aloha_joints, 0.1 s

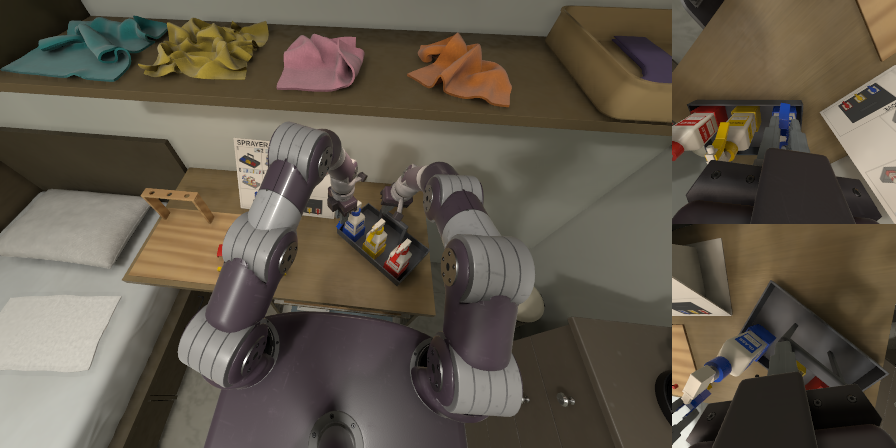R joints -3 48 44 43 23 35 -21, 592 -107 162, 19 24 -95, 13 -97 -21, 0. L joints -18 59 -7 92 0 36 148, 506 46 205, 0 0 -100, 77 64 0, 15. Torso joints 833. Base. Camera 8 8 916, 55 6 -83, 11 -99 0
[-0.311, 1.037, -0.123, 1.604, -0.005, 0.624, 2.582, 0.16, -0.059, 0.843, 0.765, 0.751, 0.401, 0.612, -0.363, 0.00, 0.833, 0.000, 0.000, 0.000]

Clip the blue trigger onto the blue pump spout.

[-0.311, 1.046, -0.128, 1.586, -0.005, 0.639, 2.581, 0.00, -0.059, 0.872, 0.764, 0.736, 0.411, 0.602, -0.372, 0.00, 0.832, 0.000, 0.000, 0.000]
